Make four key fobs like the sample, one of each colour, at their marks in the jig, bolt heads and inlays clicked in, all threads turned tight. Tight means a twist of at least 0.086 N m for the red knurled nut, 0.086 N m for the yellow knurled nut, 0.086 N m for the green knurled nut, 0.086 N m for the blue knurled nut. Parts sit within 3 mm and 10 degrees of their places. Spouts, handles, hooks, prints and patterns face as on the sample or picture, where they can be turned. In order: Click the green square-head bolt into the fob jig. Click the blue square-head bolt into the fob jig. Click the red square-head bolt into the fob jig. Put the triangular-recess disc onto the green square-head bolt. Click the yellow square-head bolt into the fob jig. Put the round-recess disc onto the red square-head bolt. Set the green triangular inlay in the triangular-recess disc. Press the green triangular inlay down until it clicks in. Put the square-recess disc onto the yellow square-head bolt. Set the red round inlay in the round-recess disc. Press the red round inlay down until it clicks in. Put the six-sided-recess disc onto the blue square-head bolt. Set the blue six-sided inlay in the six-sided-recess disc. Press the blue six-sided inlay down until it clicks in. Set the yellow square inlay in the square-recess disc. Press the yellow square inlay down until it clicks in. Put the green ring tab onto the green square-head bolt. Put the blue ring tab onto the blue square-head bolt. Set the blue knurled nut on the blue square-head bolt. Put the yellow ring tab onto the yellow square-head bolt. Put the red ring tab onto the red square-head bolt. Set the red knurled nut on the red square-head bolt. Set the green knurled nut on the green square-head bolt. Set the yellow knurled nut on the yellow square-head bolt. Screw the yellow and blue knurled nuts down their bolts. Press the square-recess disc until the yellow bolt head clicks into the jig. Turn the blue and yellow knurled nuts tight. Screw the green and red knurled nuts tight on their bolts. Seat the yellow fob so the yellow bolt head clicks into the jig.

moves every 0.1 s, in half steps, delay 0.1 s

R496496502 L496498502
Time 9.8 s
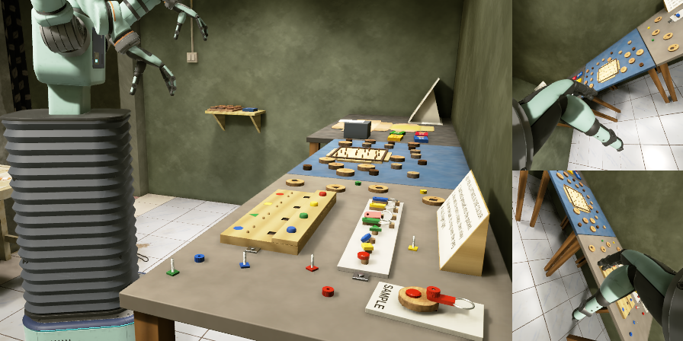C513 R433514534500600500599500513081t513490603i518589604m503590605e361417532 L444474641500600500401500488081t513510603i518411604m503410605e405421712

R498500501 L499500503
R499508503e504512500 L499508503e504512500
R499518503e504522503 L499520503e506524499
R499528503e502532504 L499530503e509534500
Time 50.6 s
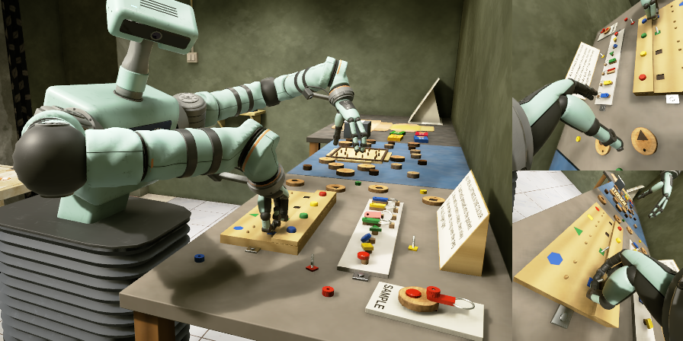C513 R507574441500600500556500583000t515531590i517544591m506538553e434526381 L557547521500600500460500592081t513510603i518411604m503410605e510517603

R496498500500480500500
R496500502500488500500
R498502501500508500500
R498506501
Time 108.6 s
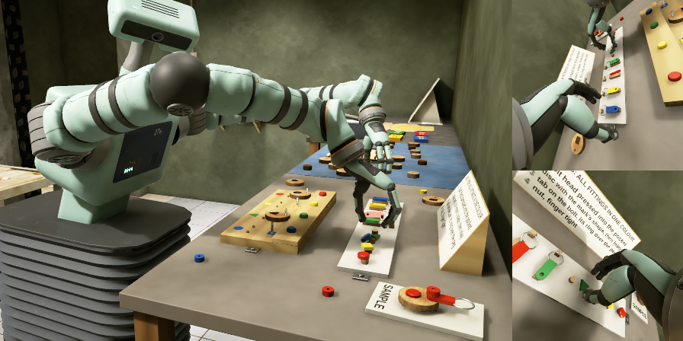C513 R554567440500600500584501446029t513519604i520561605m505561605e470504418 L576558502498600500466500594061t512497604i520424605m505424605e523524578

L594498501501452497500
L596504500501450497500
L591512500500452496500
R498498501 L572530501502456495500
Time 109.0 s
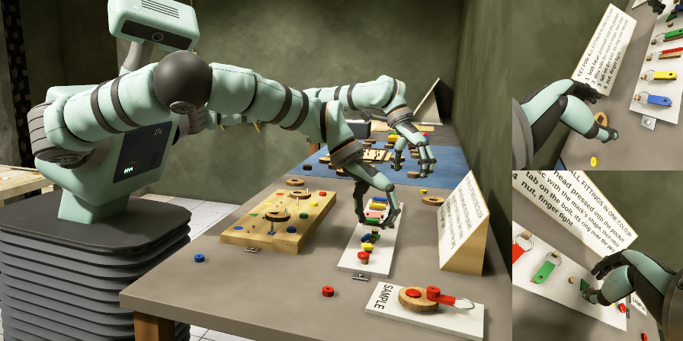C513 R554568440500600500582500443029t513519604i520561605m505561605e470504418 L595559502498600500438499579061t512497604i520424605m505424605e525524567

L549542501503462496500
L525540501501472497500
L506532499501480497500
L497518499
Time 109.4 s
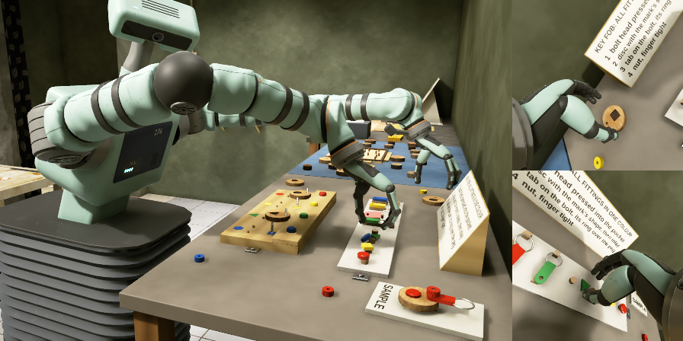C513 R554568440500600500582500443029t513519604i520561605m505561605e470504418 L607567502499600500419499559061t512497604i520424605m505424605e526527554

L496504500499496498500
hold
L494496501
R497498499
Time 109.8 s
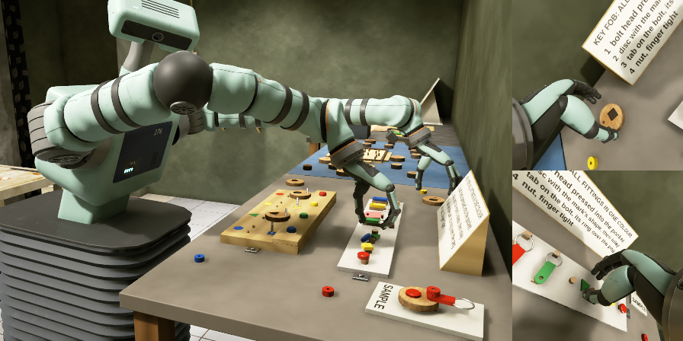C513 R554568440500600500582500443029t513519604i520561605m505561605e470504418 L608570502500600500416500554061t512497604i520424605m505424605e526528554

R497504499
R497512499
R497518499501500502500
R497520499
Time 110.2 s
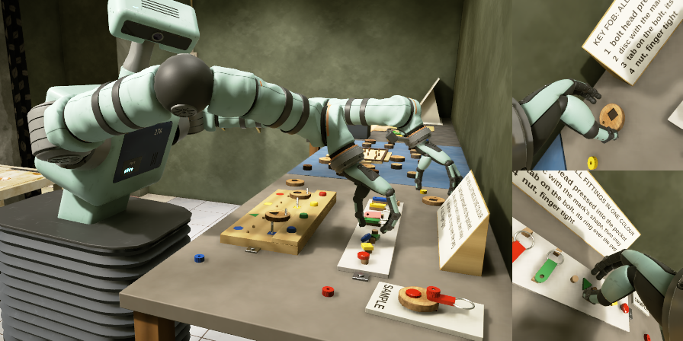C513 R554570440500600500582500443029t513519604i520561605m505561605e470505418 L608570502500600500416500554061t512497604i520424605m505424605e526528554

R498516501
R496512500
R496504500
hold
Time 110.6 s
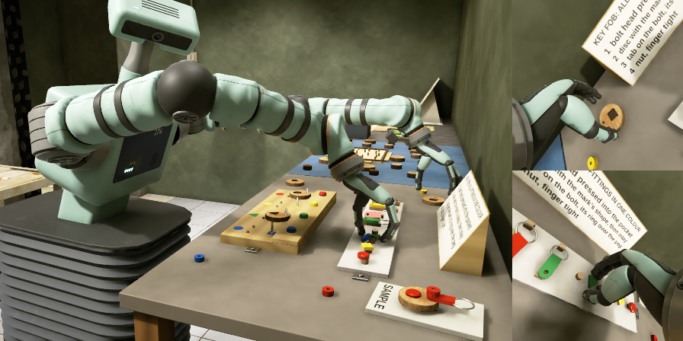C513 R554574440499600500582501443029t513519604i520561605m505561605e471507418 L608570502500600500416500554061t512497604i520424605m505424605e526528554

hold
Rt500503500i500498500m500498500
Rt500505500i500496500m500495500
hold
Rt500504500i500496500m500495500
Rt500503500i500496500m500495500
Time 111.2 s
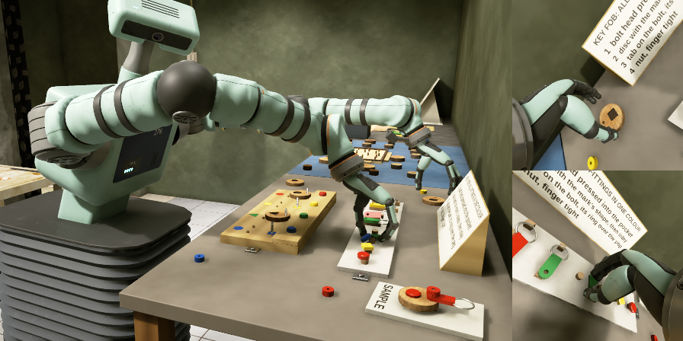C513 R554574440499600500582501443022t513523604i520558605m505557605e471508418 L608570502500600500416500554061t512497604i520424605m505424605e526528554

Rt500503500i500496500m500495500
Rt500498500i500496500m500499500
Rt500501500i499500500
Ri500501500m500499500
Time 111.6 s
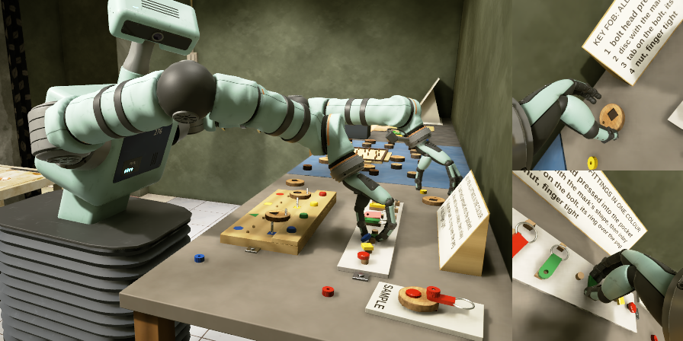C513 R554574440499600500582501443018t513523604i520554605m505553605e471508418 L608570502500600500416500554061t512497604i520424605m505424605e526528554

Rt500503500i500501500
hold
Ri500498499m500498499
Ri500498500
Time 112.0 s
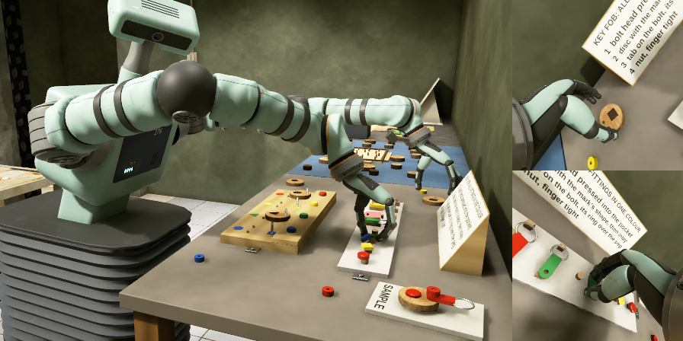C513 R554574440499600500582501443018t513524605i520555605m505553606e471507418 L608569502500600500416500554061t512497604i520424605m505424605e526528554

R497496499502500499500i500499500
R494478496502496499500e498490501
R487460491500490500500e488482488
R465456473500480500500
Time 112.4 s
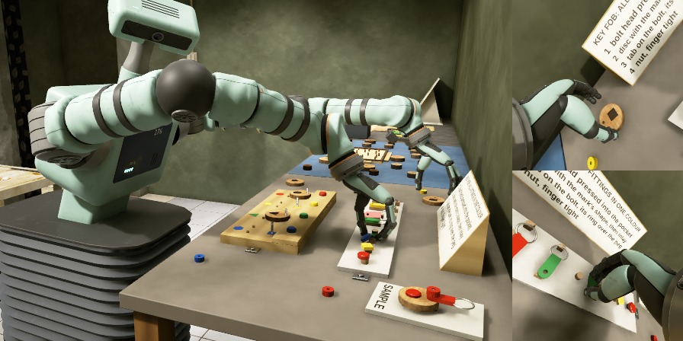C513 R553571440499600501583501445017t513524605i520554605m505553605e469504416 L608570502500600500416500554061t512497604i520424605m505424605e526528554

R442462453500468500500
R424474439500462500500
R416488432500458500500
R413496431500456500500
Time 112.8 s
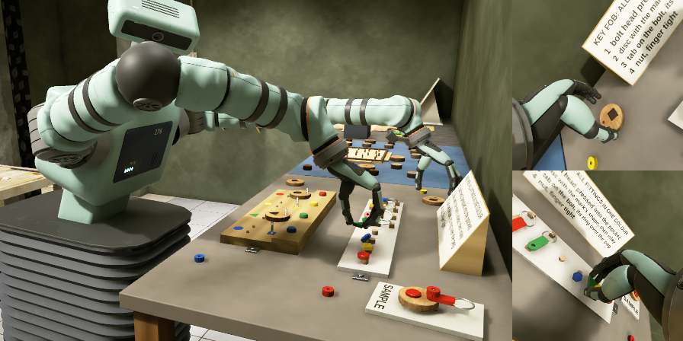C513 R540565429500600500594500467017t513524605i520554605m505553605e452502397 L608569502500600500416500554061t512497604i520424605m505424605e526528554

R412498429500456500500
R413498431501458502500e398514441
R413498431501458502500
R413500431501456502500
